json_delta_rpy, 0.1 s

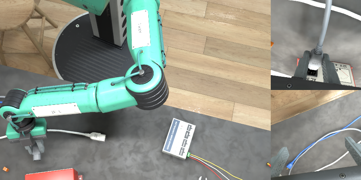R 493 -101 231, 0 0 -100, 0 100 0, 110. L 662 167 60, 35 22 -91, -55 83 0, 24. Camera 700 534 1086, -33 -15 -93, -43 90 0

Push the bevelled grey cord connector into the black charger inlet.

{"left": {"position": {"x": 6.2, "y": 3.9, "z": -1.6}, "grip": 0.01}}
